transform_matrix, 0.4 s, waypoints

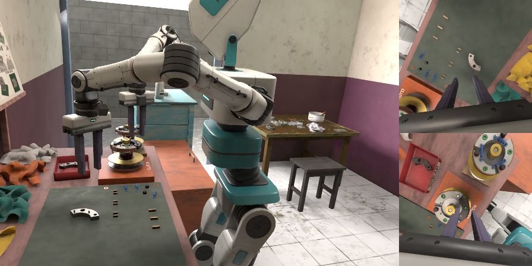R 400 -89 1010, 0 0 -100, -88 -47 0, 33. L 535 204 992, 0 0 -100, 71 70 0, 44. Base. Camera 389 1071 1368, -20 -94 -29, -98 19 7
right matrix: 0.471 -0.882 -0.001 0.400 -0.882 -0.471 -0.002 -0.089 0.002 0.002 -1.000 1.010; gripper: 0.033
left matrix: -0.700 0.714 0.001 0.535 0.714 0.700 -0.002 0.204 -0.002 0.000 -1.000 0.992; gripper: 0.044
base: 0.000 0.000 0.000

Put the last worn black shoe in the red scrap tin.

right matrix: 0.472 -0.881 -0.002 0.400 -0.881 -0.472 0.000 -0.089 -0.001 0.002 -1.000 1.010
left matrix: -0.916 0.401 0.001 0.543 0.401 0.916 0.000 0.243 -0.001 0.000 -1.000 0.933
